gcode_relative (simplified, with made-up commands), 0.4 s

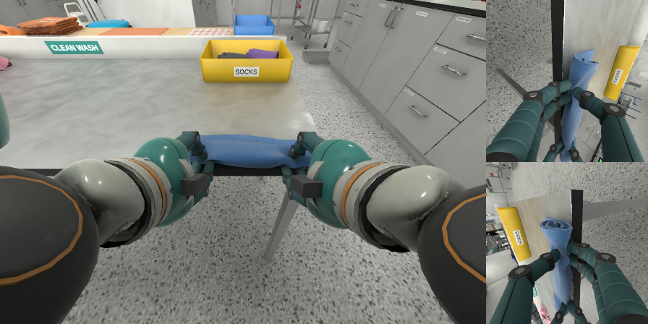R 374 -86 821, 77 9 -63, -63 0 -77, 6, tips 0 -17 147, 12 6 147, -12 6 148. L 374 70 820, 76 -10 -65, 65 0 76, 0, tips 0 17 146, 12 -1 147, -12 -1 147. Base. Head 0 48. Camera 187 0 1036, 67 0 -74, 0 -100 0

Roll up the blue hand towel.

T1 G91 G1 X0.0 Y0.0 Z0.0 A0.0 B0.0 C0.0 S0.0
T2 G91 G1 X1.0 Y0.0 Z5.1 A0.0 B0.0 C0.0 S37.6
T2 M100 (thumb) 0.0 17.8 -1.0
T2 M100 (index) 0.0 -34.8 -2.2
T2 M100 (middle) 0.0 -32.7 -2.2
